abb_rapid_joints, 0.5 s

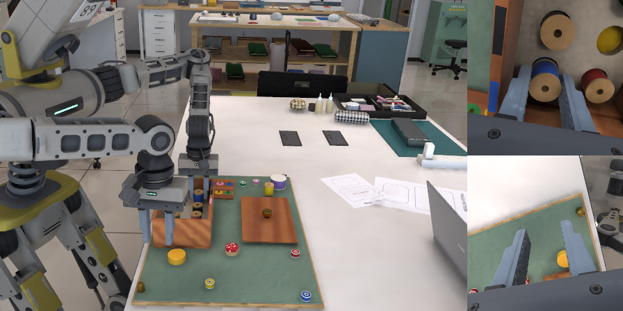R joints 113 36 -111 97 -73 81 -50, 459 -153 203, 0 0 -100, -96 -29 0, 34. L joints 103 63 -125 127 80 -68 -1, 331 248 64, 0 0 -100, -91 -42 0, 29. Torso joints 357. Base. Camera 866 -744 693, -36 84 -41, 91 41 3
T_ROB_R: MoveAbsJ [112.8,35.6,-111.1,97.1,-72.6,80.9,-50.1], vmax, fine, tool0;
T_ROB_R: g_MoveTo 33.6;
T_ROB_L: MoveAbsJ [103.5,62.9,-125.4,127.4,80.5,-67.6,-0.9], vmax, fine, tool0;
T_ROB_L: g_MoveTo 29.2;
Set_torso [356.9];
Set_base [0.0,0.0,0.0];

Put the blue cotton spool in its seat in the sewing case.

T_ROB_R: MoveAbsJ [112.8,35.6,-111.1,97.1,-72.5,80.9,-50.1], vmax, fine, tool0;
T_ROB_L: MoveAbsJ [99.3,63.2,-122.6,126.8,78.3,-67.8,-0.8], vmax, fine, tool0;
T_ROB_L: g_MoveTo 23.2;
